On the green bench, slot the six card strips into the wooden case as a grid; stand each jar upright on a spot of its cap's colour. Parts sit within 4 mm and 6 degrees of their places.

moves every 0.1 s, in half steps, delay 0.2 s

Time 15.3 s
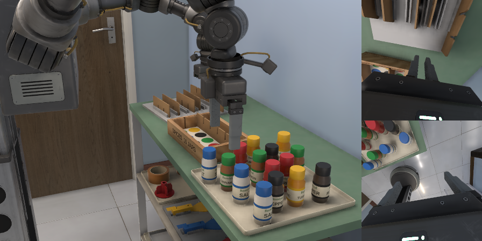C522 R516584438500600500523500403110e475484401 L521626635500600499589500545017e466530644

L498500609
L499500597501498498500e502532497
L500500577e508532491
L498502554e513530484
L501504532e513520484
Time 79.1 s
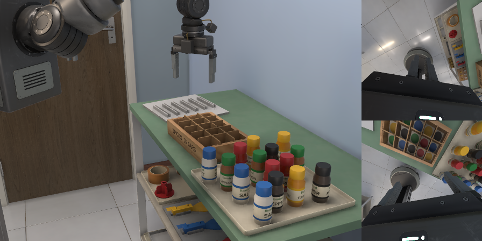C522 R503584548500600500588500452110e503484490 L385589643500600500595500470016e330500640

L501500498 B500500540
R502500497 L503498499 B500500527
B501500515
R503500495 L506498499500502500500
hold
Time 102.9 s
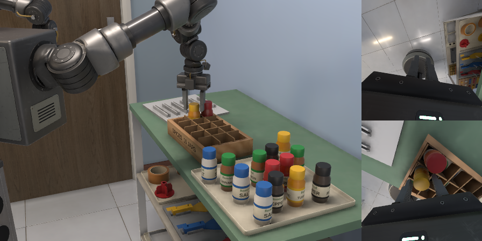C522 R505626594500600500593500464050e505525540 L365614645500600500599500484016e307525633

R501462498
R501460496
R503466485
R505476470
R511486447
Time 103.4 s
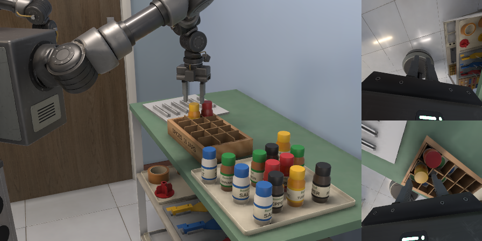C522 R505617593500600500593500464050e504521537 L364614645500600500599500484016e307525633

R514496428
R520500408
R523500391
R523498384
R523498381
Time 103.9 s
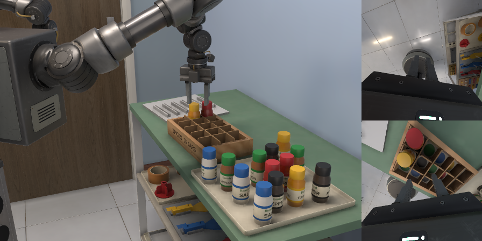C522 R509615576500600500593500464050e508519522 L365614645500600500599500484016e307525633

R524500382e514526380
R524500382e498512382
R523500381e483494391
R523498381e469478397
R523498381e464480398
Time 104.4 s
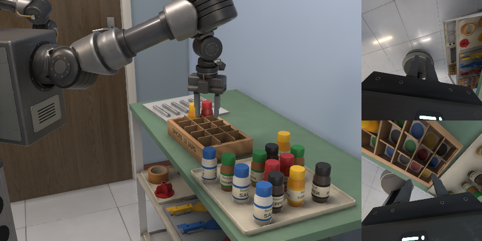C522 R515615546500600501594500465050e513525491 L365614645500600500599500484016e307525633

R524498379e458482403
R525500378e452478409
R525500380
R523500388
R519502400
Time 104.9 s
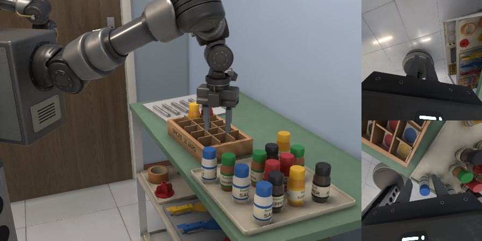C522 R521615516500600500594500465050e503521465 L365614645500600500599500484016e307525633

R516506420
R512510441
R507512464
R505510482
R503508492
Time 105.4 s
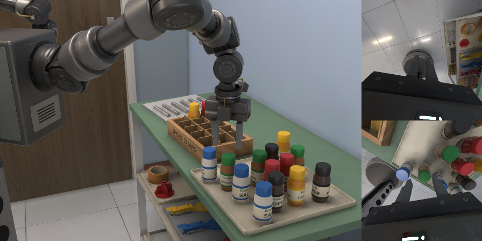C522 R525617495500600500593500464050e493517452 L364614645500600500599500484016e307525633

hold
hold
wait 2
R500502500
R500506500
R500516500
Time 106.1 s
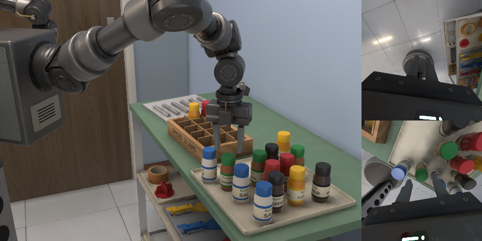C522 R525618494500600500593500464050e493517451 L365614645500600500599500484016e307525633

R500526500
R499534502
R501534503
R500528500
R500518500
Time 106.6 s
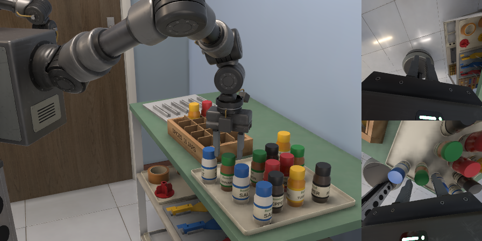C522 R525624494500600500593500464050e495520451 L365614645500600500599500484016e307525633

R500508500
hold
R500500500
R500500500500500500483
hold
hold
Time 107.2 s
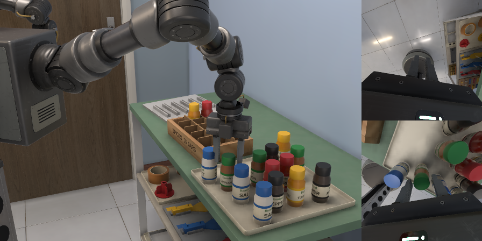C522 R525628494500600500593500464050e497523452 L364614645500600500599500484016e307525633

hold
R498500499500500500495
hold
hold
hold
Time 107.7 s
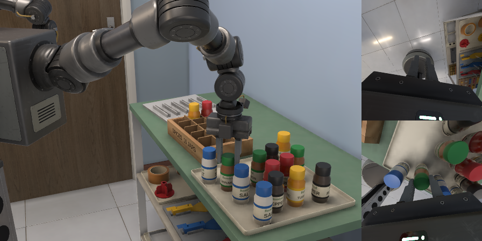C522 R525628494500600500593500464036e497523452 L365614645500600500599500484016e307525633

R500496500
R500490500
R500476500
R499458502
R499434502
R500414500
R500402500
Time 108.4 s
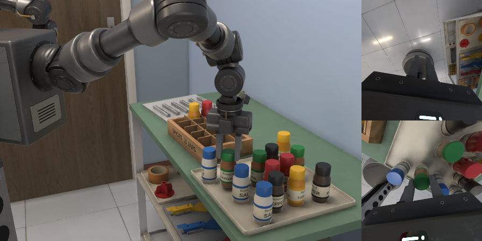C522 R525623494500600500593500464036e495520451 L365614645500600500599500484016e307525633

R496402502
R494418513
R491438528
R486462548
R478480567
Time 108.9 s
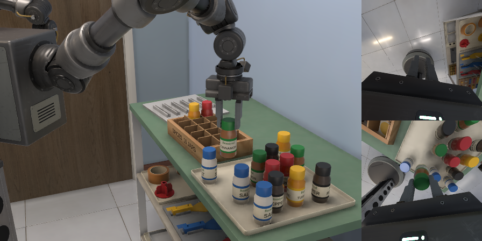C522 R525602495500600500593500464036e486507452 L364614645500600500599500484016e307525633

R469492587
R467498602
R463500612
R462500614
R462500614e528488590
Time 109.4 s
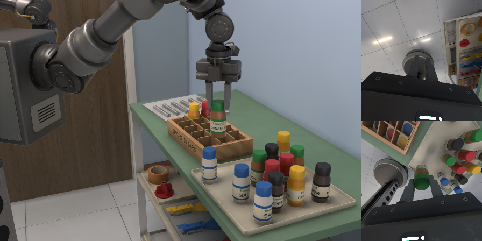C522 R520595511500600499593500464036e490504462 L365614645500600500599500484016e307525633

R461500615e520484597
R461500615e514482602
R461500615e505482606
R464500615e501484608
R464500615e503500605
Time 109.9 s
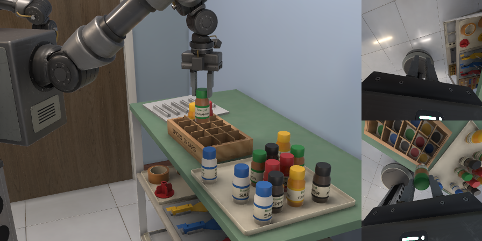C522 R509595542500600499593499464036e497501486 L365614645500600500599500484016e307525633

R462498616e510512602
R462500614e512526599
R466500607e512532591
R470504593e510538583
R476506573e507532566
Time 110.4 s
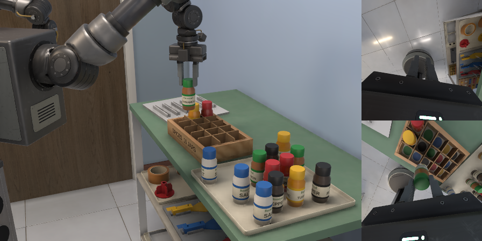C522 R499595571500600499593500464036e498501513 L364614645500600500599500484016e307525633

R482508553e499520549
R490506530
R496506514
R498504503
hold
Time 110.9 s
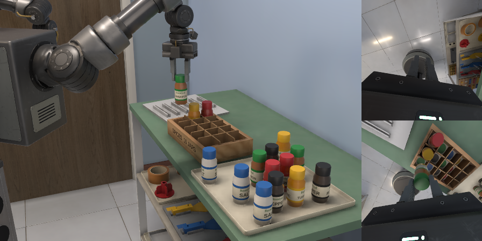C522 R494597588500600500593500464036e499508529 L365614645500600500599500484016e307525633

R500500500
hold
hold
hold
R500504500
R500512500
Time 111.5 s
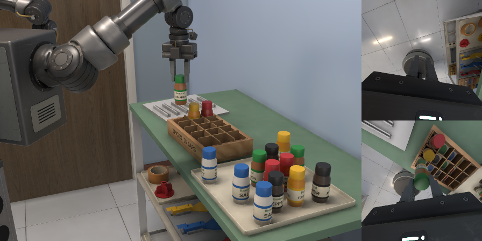C522 R494597589500600500593500464036e499508529 L364614645500600500599500484016e307525633

R498530499
R498546499
R500562500
R502568501
R501568498
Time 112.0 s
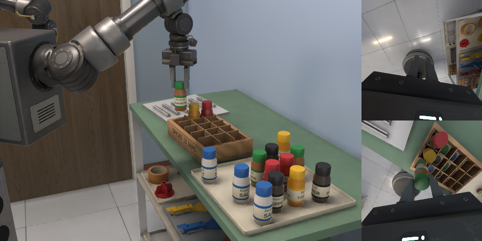C522 R493605589500600500593500464036e500511531 L364614645500600500599500484016e307525633

R498560499
R498550499
R500544500
R500536500
R500526500
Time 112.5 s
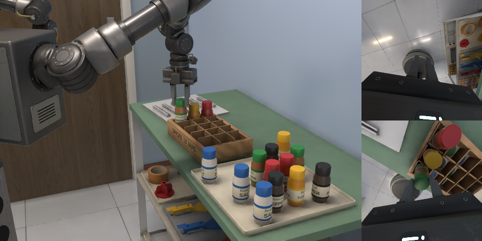C522 R493620589500600500593500464036e503519535 L365614645500600500599500484016e307525633

R500516500
R500510500
hold
hold
hold
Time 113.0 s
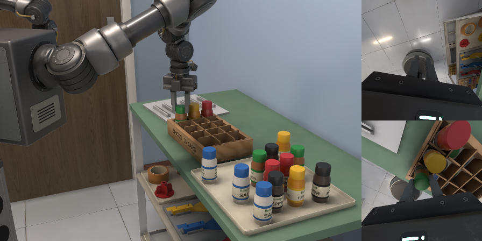C522 R493625589500600500593500464036e504522537 L364614645500600500599500484016e307525633

R500504500500500500514
hold
hold
hold
hold
hold
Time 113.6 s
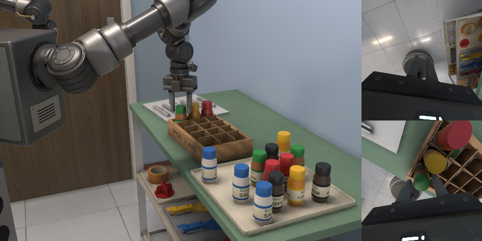C522 R493626589500600500593500464050e504523538 L365614645500600500599500484016e307525633

hold
R500496500
R500492500
R498480499
R498468499
R501460498
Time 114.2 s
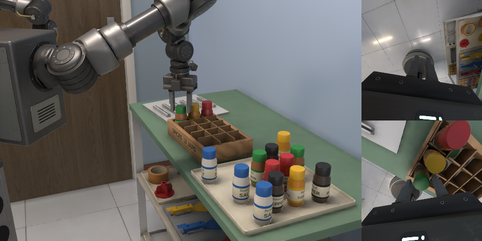C522 R493625589500600500593500464050e504522537 L365614645500600500599500484016e307525633

R503462495
R509468487
R515478474
R526488453
R537496436
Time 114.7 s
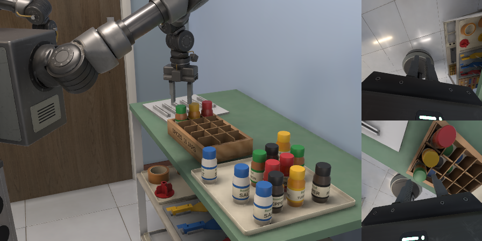C522 R495616587500600500593500464050e503517533 L364614645500600500599500484016e307525633

R549498417e535520413
R557500406
R561500399
R563500396
R560500396e510522392
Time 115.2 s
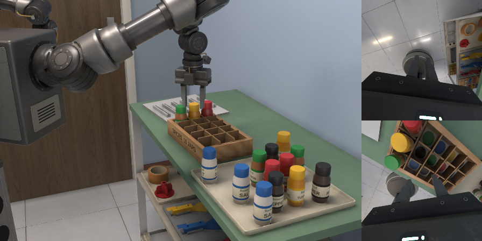C522 R504615571500600500593500464050e510520514 L365614645500600500599500484016e307525633

R560500396e495504401
R562498394e483490408
R562498394e479486415
R560498396e475482424
R562498394e474486430
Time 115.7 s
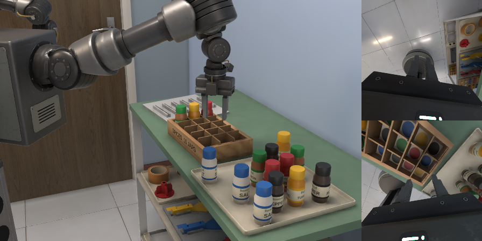C522 R521615542500600501594501465050e512525487 L364614645500600500599500484016e307525633

R564498394e473488435
R563498396e474488445
R562500397
R555502405
R547504421
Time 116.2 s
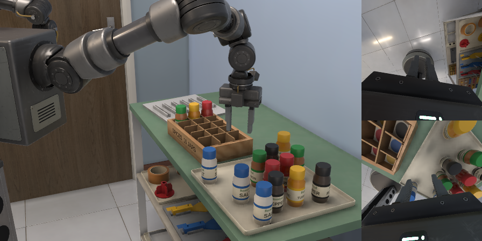C522 R537615516500600501594501465050e506522469 L365614645500600500599500484016e307525633

R537508440
R523510460
R514512478
R507510490
R502506497
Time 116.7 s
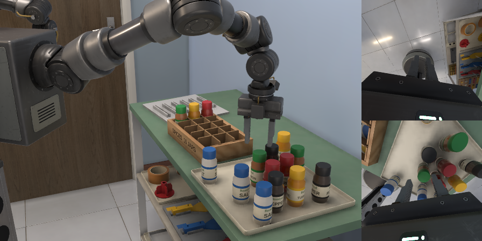C522 R546617500500600500593500464050e503521463 L365614645500600500599500484016e307525633

hold
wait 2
R500502500
R500506500
R498514499
R499522497
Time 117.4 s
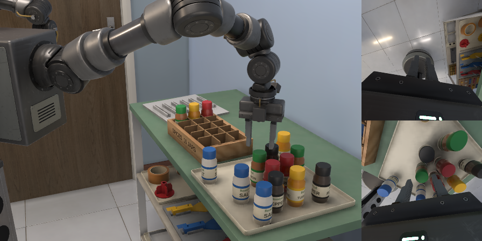C522 R547619499500600500593500464050e503522463 L364614645500600500599500484016e307525633

R499532497
R501536498
R499530497
R499520497
R498510499500500500500
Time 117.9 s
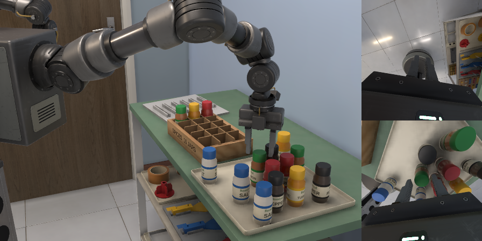C522 R547625498500600500593500464050e505526463 L365614645500600500599500484016e307525633

hold
hold
R500500500500500500483
hold
hold
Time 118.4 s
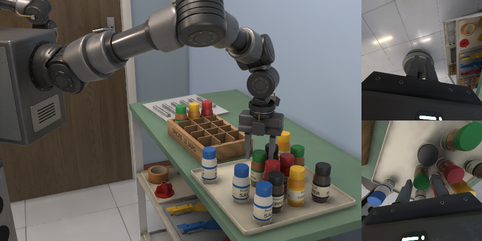C522 R547628498500600500593500464050e506527463 L364614645500600500599500484016e307525633

hold
hold
R500498500500500500495
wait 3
R500496500
R500490500
R498476499
R498458499
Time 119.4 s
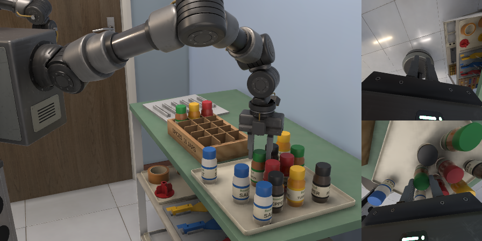C522 R547628498500600500593500464036e506527463 L365614645500600500599500484016e307525633

R500432500
R499414502
R499402504
R496402509
R493418522
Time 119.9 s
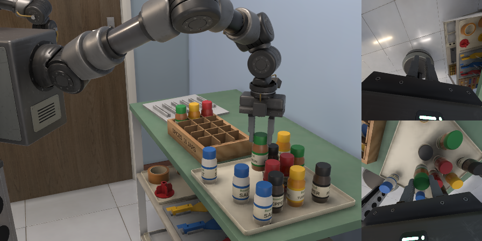C522 R547612498500600500593500464036e502520462 L365614645500600500599500484016e307525633

R488438540
R483462563e499474538
R479478584
R472492601
R470496612
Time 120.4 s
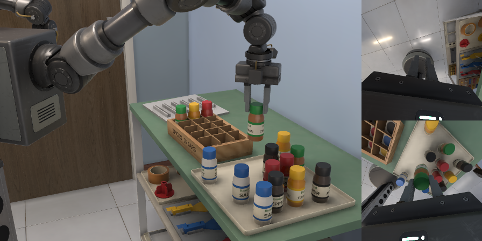C522 R544596508500600500593500464036e498509468 L364614645500600500599500484016e307525633

R469500613
R468500615
R467500617
R467500617
R470500616
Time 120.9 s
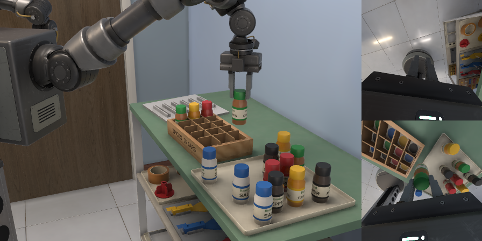C522 R537595536500600499593500464036e502508484 L365614645500600500599500484016e307525633

R470500616
R469498618
R470498616
R471500607
R474502598e486510584
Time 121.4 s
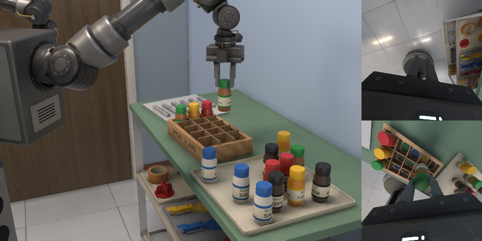C522 R528595566500600499593500464036e502506509 L365614645500600500599500484016e307525633

R480504578e493516565
R486506558e498520547
R493508533e504518527
R496508517e506516513
hold
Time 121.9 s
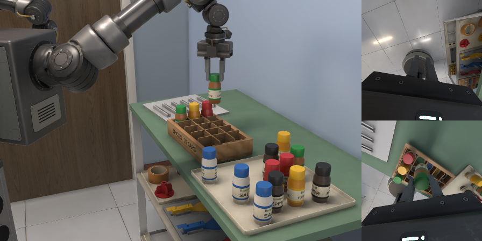C522 R523596587500600500593500464036e499508529 L365614645500600500599500484016e307525633

R500502500
hold
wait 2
R498504499
R498512499
R498530499
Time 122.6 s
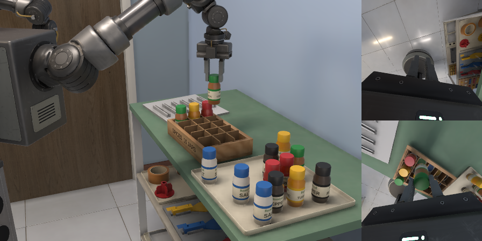C522 R523598588500600500593500464036e500511530 L365614645500600500599500484016e307525633

R501546498
R499562497
R501570498
R499568497
R498560499
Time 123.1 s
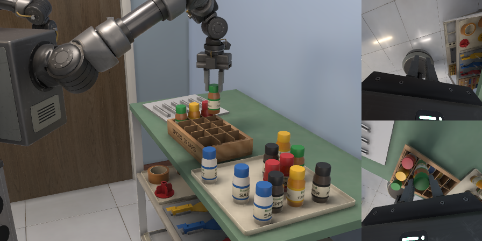C522 R522608588500600500593500464036e503515531 L365614645500600500599500484016e307525633

R498552499
R500544500
R500534500
R500526500
R500518500
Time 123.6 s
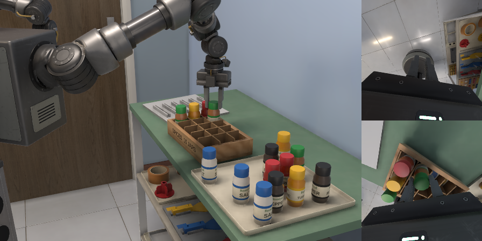C522 R523622587500600500593500464036e507523533 L365614645500600500599500484016e307525633

R499510502
hold
hold
R501504498
hold
R501504498500500500514
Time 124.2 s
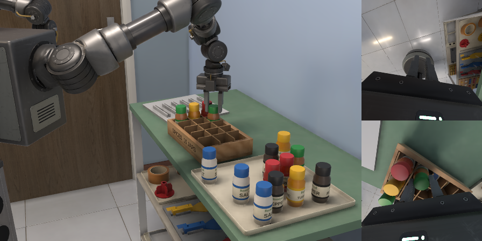C522 R522625588500600500593500464036e507525534 L364614645500600500599500484016e307525633

hold
hold
R500502500
hold
hold
hold
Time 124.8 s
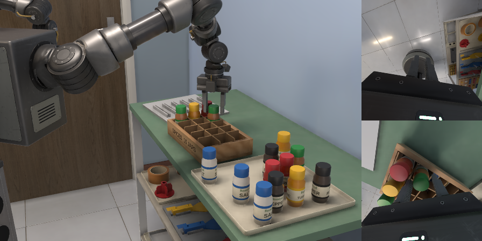C522 R523626587500600500593500464050e507526534 L365614645500600500599500484016e307525633

hold
R500496500
R500490500
R500480500
R500470500
R498462499
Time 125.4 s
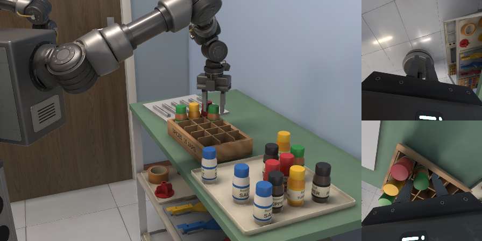C522 R523625587500600500593500464050e507525534 L365614645500600500599500484016e307525633

R501460496
R505466484
R511476472
R522488452
R530496431
